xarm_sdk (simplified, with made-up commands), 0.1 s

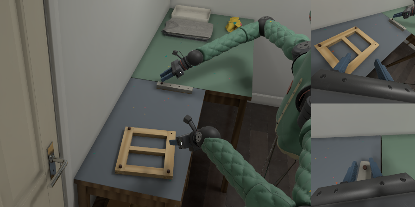R 769 -359 66, 77 25 -59, 31 -95 0, 36. L 565 258 152, 54 -58 -61, -73 -68 0, 70. Camera 433 1501 1156, 16 -81 -56, -97 -23 6
right.set_servo_cartesian([768.8, -359.4, 65.8, 180.0, -53.8, 18.4])
right.set_gripper_position(275)
left.set_servo_cartesian([564.9, 257.8, 151.9, -179.7, -52.1, -47.3])
left.set_gripper_position(538)

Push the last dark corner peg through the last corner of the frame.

right.set_servo_cartesian([769.6, -358.4, 65.4, 180.0, -53.7, 18.4])
left.set_servo_cartesian([565.7, 259.8, 151.6, -179.8, -52.1, -47.2])
